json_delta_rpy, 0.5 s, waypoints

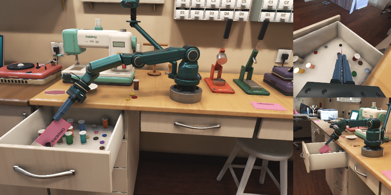R 513 -229 138, 73 -1 -69, -1 -100 0, 1. Camera 733 558 532, -61 -70 -37, -76 65 3

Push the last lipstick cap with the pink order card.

{"arm": {"position": {"x": -22.2, "y": 75.6, "z": -1.3}, "rotation": {"roll": -0.1, "pitch": -4.0, "yaw": 28.7}, "grip": 0.04}}
